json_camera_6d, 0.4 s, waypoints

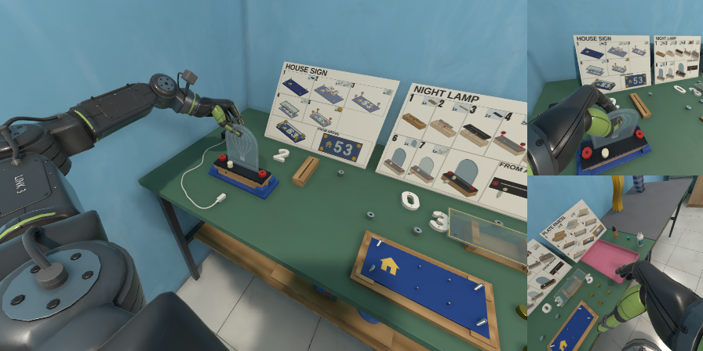R 473 199 73, -6 -1 100, 95 31 6, 96, tips 15 -12 123, 21 106 124, 4 106 125, -13 107 122, -28 104 102. L -70 -127 666, 59 76 28, -53 63 -57, 0, tips 17 -41 123, 18 -54 125, 7 -53 125, -10 -43 56, -22 -41 51. Base. Head 39 41. Camera 1304, 0 -75 -66
{"right": {"position": [0.473, 0.199, 0.073], "rotation": [0.315, -0.949, 0.007, 0.948, 0.315, 0.057], "gripper": 0.096, "thumb": [0.015, -0.012, 0.123], "index": [0.021, 0.106, 0.124], "middle": [0.004, 0.106, 0.125], "ring": [-0.013, 0.107, 0.122], "little": [-0.028, 0.104, 0.102]}, "left": {"position": [-0.070, -0.127, 0.666], "rotation": [0.608, -0.185, -0.772, -0.531, 0.628, -0.569], "gripper": 0.000, "thumb": [0.017, -0.041, 0.123], "index": [0.018, -0.054, 0.125], "middle": [0.007, -0.053, 0.125], "ring": [-0.010, -0.043, 0.056], "little": [-0.022, -0.041, 0.051]}, "base": [0.000, 0.000, 0.000], "head": [0.678, 0.721]}

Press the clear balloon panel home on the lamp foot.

{"right": {"position": [0.473, 0.199, 0.073], "rotation": [0.315, -0.949, 0.007, 0.947, 0.315, 0.057], "gripper": 0.096, "thumb": [0.015, -0.012, 0.123], "index": [0.021, 0.106, 0.124], "middle": [0.004, 0.106, 0.125], "ring": [-0.013, 0.107, 0.122], "little": [-0.028, 0.104, 0.102]}, "left": {"position": [-0.070, -0.125, 0.667], "rotation": [0.609, -0.187, -0.771, -0.529, 0.628, -0.570], "gripper": 0.000, "thumb": [0.020, -0.066, 0.111], "index": [0.021, -0.040, 0.119], "middle": [0.005, -0.039, 0.117], "ring": [-0.010, -0.043, 0.055], "little": [-0.021, -0.041, 0.051]}, "base": [0.000, 0.000, 0.000], "head": [0.677, 0.721]}
